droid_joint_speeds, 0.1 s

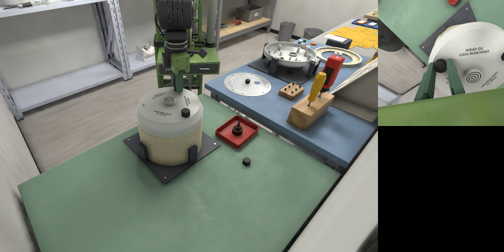R joints 1 23 120 0 37 -106, 689 -15 178, 0 0 -100, 97 25 0, 24. Torso joints 568. Base. Camera 1347 -14 585, -75 4 -66, 5 100 0

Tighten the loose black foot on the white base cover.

[0.00, 0.00, 0.00, 0.00, 0.00, 1.52, 0.86, 0.000, 0.000, 0.000, 0.00]
